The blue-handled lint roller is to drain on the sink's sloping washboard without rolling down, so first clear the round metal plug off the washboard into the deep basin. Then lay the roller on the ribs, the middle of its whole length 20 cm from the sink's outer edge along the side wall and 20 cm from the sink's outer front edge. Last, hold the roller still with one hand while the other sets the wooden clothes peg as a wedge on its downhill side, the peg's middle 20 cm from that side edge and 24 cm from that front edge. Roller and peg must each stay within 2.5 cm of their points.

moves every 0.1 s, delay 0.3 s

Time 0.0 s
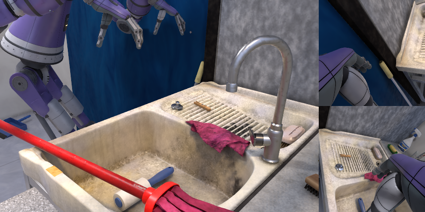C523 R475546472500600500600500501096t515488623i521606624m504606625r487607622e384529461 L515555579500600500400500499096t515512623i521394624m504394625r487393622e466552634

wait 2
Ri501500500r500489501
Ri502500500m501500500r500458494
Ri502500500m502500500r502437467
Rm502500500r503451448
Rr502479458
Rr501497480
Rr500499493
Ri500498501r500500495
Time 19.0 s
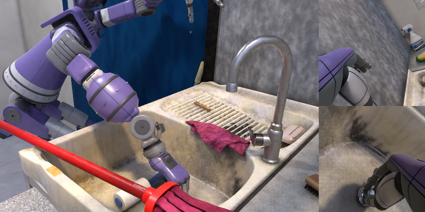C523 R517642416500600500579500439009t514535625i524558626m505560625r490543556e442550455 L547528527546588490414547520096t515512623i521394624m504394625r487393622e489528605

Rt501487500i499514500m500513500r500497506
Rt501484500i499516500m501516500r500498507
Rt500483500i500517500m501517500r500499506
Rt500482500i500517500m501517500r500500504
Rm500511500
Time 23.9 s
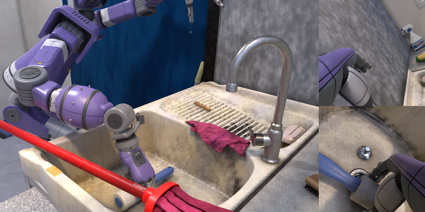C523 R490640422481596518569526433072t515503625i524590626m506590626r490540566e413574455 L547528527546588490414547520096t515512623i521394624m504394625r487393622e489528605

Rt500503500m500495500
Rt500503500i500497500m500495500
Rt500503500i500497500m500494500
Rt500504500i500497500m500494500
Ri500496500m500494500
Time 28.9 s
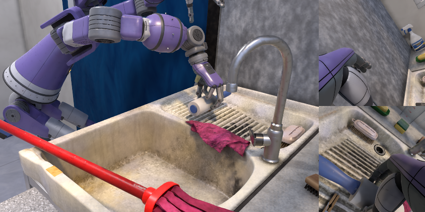C523 R548599487490599509571514431046t514513624i523574625m506574625r490543556e466533471 L547528527546588490414547520096t515512623i521394624m504394625r487393622e489529605

R500506500
R499512500501500500500
R499514501
R499511501
R499507501
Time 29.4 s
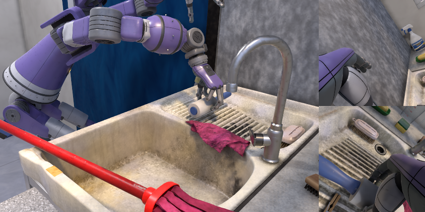C523 R547601487490599510571514431046t514513624i523574625m506574625r490543556e466533471 L547528527546588490414547520096t515512623i521394624m504394625r487393622e489528605

hold
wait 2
R500500500
R500503500
R499505500
R499506500
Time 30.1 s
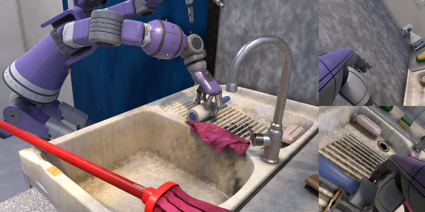C523 R547605487490599510571514431046t514513624i523574625m506574625r490543556e466535470 L547528527546588490414547520096t515512623i521394624m504394625r487393622e489529605

R500499500
R500499500
hold
hold
hold
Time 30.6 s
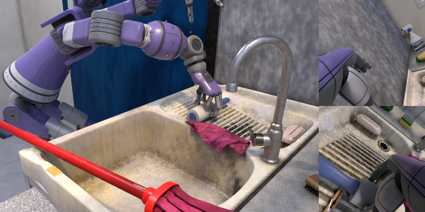C523 R547606487490599510571514431046t514513624i523574625m506574625r490543556e466535470 L546528527546588490414547520096t515512623i521394624m504394625r487393622e489529605

Rt502519498m500490497
R500500500t501512499i500494499m500493498
Rt500503500i500499500m500498500
Rt500499500i500501500m500501500
Rt500499500i500502500m500502500
Rt500499500i500502500m500502500
Rt500498500i500502500m500503500
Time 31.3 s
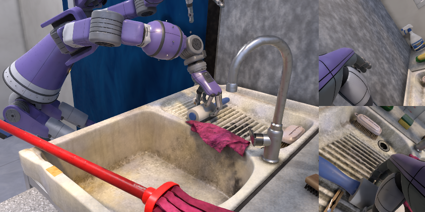C523 R547606487490599510571514431048t514511624i524574625m506574625r490543556e466535470 L547528527546588490414547520096t515512623i521394624m504394625r487393622e489529605

Rt500494500i500508500m500509500r500499502
Rt500490500i500513500m500514500r500499505
Rt500494500i500511500m500511500r500499505
Rt501498500r500499506
Rr500499505
Rr500499504
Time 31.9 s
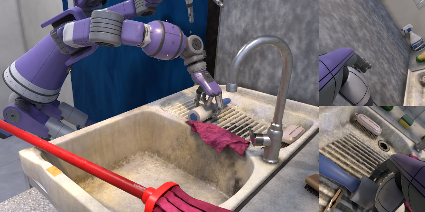C523 R547606487490599510571514431065t514505624i524584626m506585626r490542558e466535470 L547528527546588490414547520096t515512623i521394624m504394625r487393622e489529605

Rt500501500
hold
hold
R501486499
R503472498500499500500
R503468499500496499500
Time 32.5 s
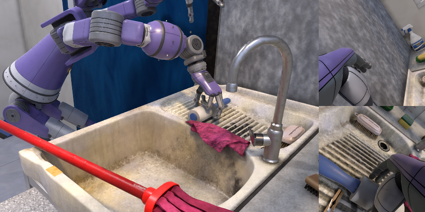C523 R547606487490599510571514431072t515503624i524590626m506590625r490540565e466535470 L547528527546588490414547520096t515512623i521394624m504394625r487393622e489529605

R502473502500493499500
R500483504500488499500
R499493506500483498500
R499499507500480498500
R499501507500480498500
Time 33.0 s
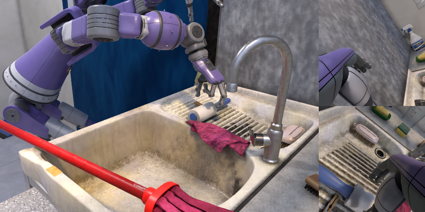C523 R548594487491599510575514435072t515503624i524590626m506590625r490540566e464531470 L547528527546588490414547520096t515512623i521394624m504394625r487393622e489529605

R498501508501481498500
R498500508501481498500
R498500508500481498500
R498501508500481498500
R498501508501481498500
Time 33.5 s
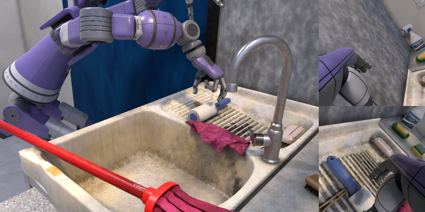C523 R547593491491599507593511464072t515503624i524590626m506590625r490540566e460533466 L547528527546588490414547520096t515512623i521394624m504394625r487393622e489529605

R498501508501481498500
R498501508501481498500
R499500508500481498500
R499500508500481498500
R498501508500480498500
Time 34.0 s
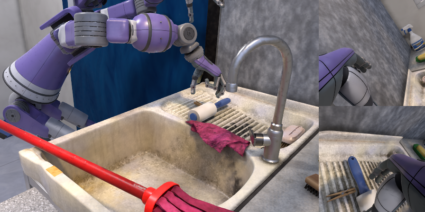C523 R546593495493600504600507499072t515503624i524590626m506590625r490540566e457536464 L547528527546588490414547520096t515512623i521394624m504394625r487393622e489529605

R498501508501480498500
R498500508501481498500e502509499
R498501508500481498500
R498501507500481498500
R499500507501483498500
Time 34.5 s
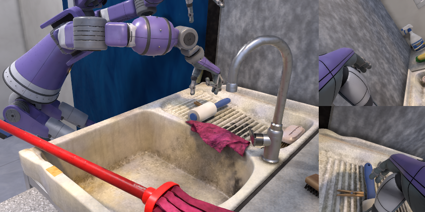C523 R546593500495600503594503534072t515503624i524590626m506590625r490540566e456538463 L547528527546588490414547520096t515512623i521394624m504394625r487393622e489529605

R499500506500486498500
R499500504500491499500
hold
hold
hold
